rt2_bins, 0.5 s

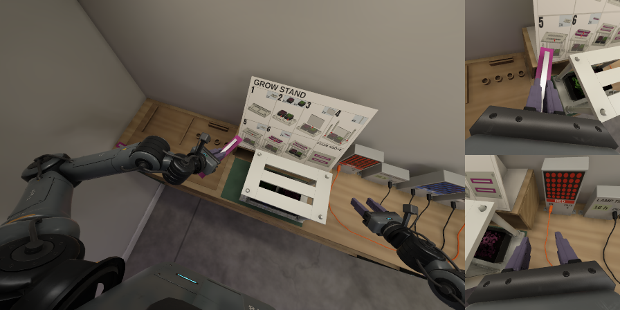R 437 -428 205, 66 24 -71, 34 -94 0, 50. L 415 143 272, 64 -29 -71, -40 -91 0, 11. Base. Head 20 69. Camera 213 19 853, 34 12 -93, 34 -94 0

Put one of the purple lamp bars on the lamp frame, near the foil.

0 128 128 128 128 128 128 120 123 56 140 129 127 54 255 128 128 128 128 128
